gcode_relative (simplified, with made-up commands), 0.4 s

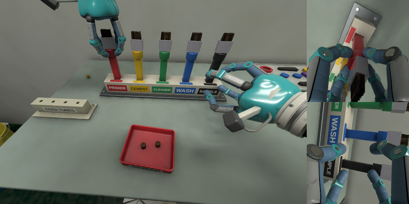R 401 -84 108, 78 56 -27, 56 -45 70, 49, tips 0 -31 123, 31 0 123, 0 31 123, -31 0 123. L 442 203 143, 0 1 -100, 18 98 1, 25, tips 0 19 123, 19 0 123, 0 -20 122, -20 0 123. Base. Head 12 46. Camera 155 17 267, 68 15 -72, 22 -98 0

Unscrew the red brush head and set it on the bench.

T1 G91 G1 X0.0 Y0.0 Z0.0 A0.0 B0.0 C0.0 S49.0
T2 G91 G1 X0.0 Y0.0 Z0.0 A0.0 B0.0 C0.0 S33.8
T2 M100 (thumb) 0.0 4.1 0.3
T2 M100 (index) 4.2 0.0 0.5
T2 M100 (middle) 0.0 -4.1 0.4
T2 M100 (ring) -4.1 0.0 0.4
